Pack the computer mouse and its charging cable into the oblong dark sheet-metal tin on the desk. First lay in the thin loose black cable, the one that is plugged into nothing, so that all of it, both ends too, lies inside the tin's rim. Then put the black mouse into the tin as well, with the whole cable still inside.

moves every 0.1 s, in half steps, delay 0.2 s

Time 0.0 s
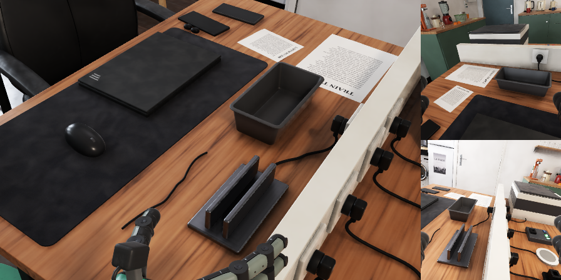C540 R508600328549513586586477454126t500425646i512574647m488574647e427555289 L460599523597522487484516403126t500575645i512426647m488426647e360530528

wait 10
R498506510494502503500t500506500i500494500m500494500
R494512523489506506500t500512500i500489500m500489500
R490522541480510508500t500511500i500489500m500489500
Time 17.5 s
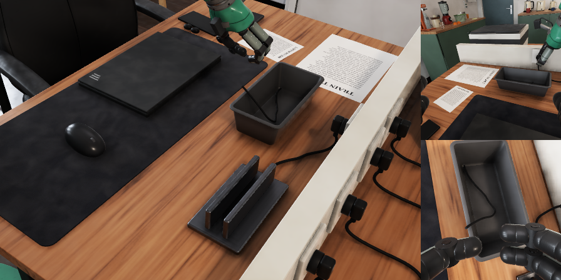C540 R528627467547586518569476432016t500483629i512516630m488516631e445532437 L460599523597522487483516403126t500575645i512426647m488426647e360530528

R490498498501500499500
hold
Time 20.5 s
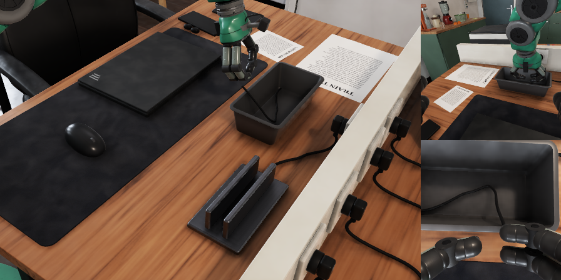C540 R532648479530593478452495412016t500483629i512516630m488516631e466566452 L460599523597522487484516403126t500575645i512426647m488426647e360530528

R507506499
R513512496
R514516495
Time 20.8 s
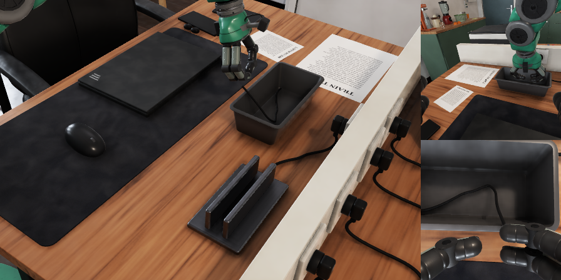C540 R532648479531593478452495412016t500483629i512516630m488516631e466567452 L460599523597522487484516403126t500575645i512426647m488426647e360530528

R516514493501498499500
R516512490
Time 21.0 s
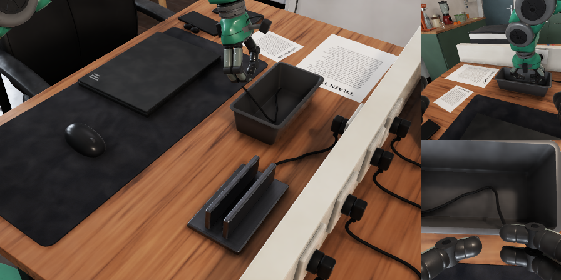C540 R533649478530593478452495412016t500483629i512516630m488516631e468569452 L460599523597522487484516403126t500575645i512426647m488426647e360530528

R516510487
R514510489e513514487
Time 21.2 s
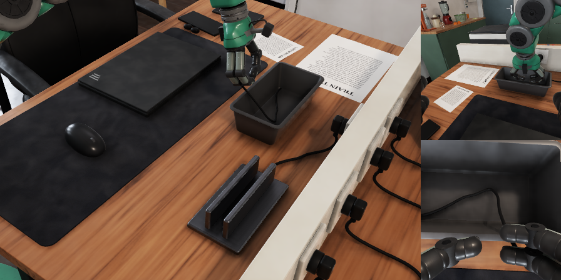C540 R535651478531593478453495412016t500483629i512516630m488516631e469569451 L460599523597522487484516403126t500575645i512426647m488426647e360530528

R513510487
R513512485
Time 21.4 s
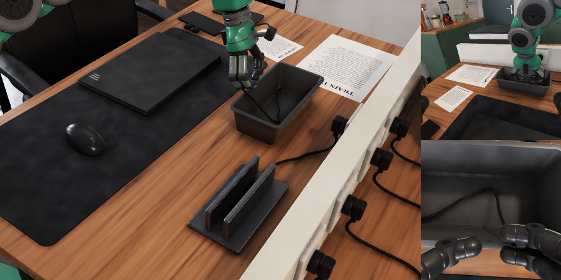C540 R536652476531593479453495412016t500483629i512516630m488516631e470571450 L460599523597522487484516403126t500575645i512426647m488426647e360530528

R512514483
R510512485
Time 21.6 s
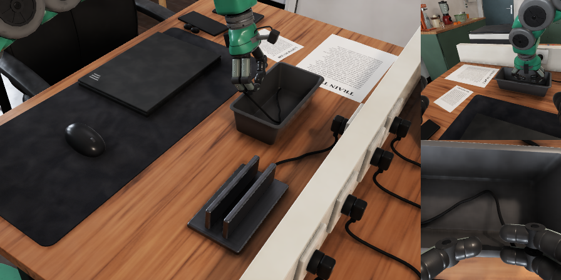C540 R538653475531593479453496412016t500483629i512516630m488516631e471572449 L460599523597522487484516403126t500575645i512426647m488426647e360530528

R507514487
R504516487
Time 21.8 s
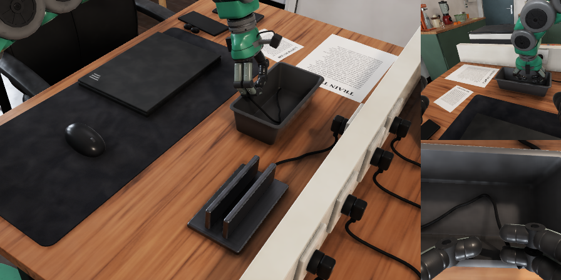C540 R539655473531593479453495412016t500483629i512516630m488516631e472572448 L460599523597522487484516403126t500575645i512426647m488426647e360530528

R502518487
R499518487
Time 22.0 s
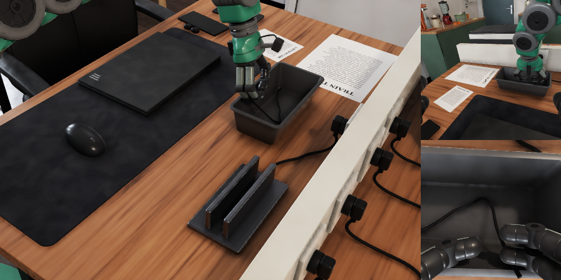C540 R540657472531593479453496412016t500483629i512516630m488516630e472573447 L460599523597522487484516403126t500575645i512426647m488426647e360530528

R497518489
R499510493
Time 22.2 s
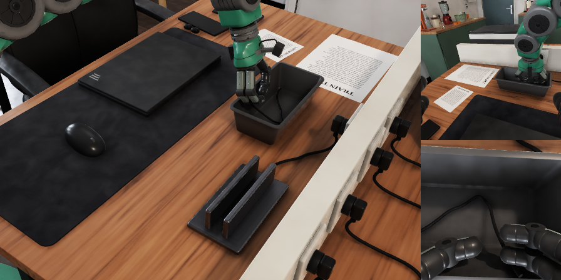C540 R540658470531593479453496412016t500483629i512516630m488516631e472573447 L460599523597522487484516403126t500575645i512426647m488426647e360530528

R501500499
R501486501
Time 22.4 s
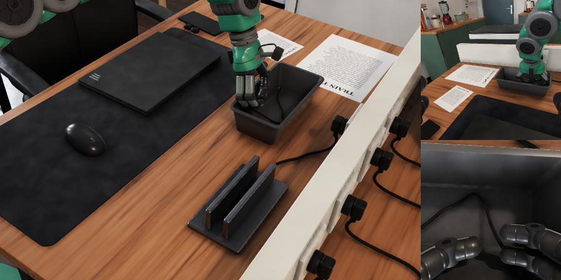C540 R539660469531593479453495412016t500483629i512516630m488516631e472573447 L460599523597522487484516403126t500575645i512426647m488426647e360530528

R500470500
R499448499
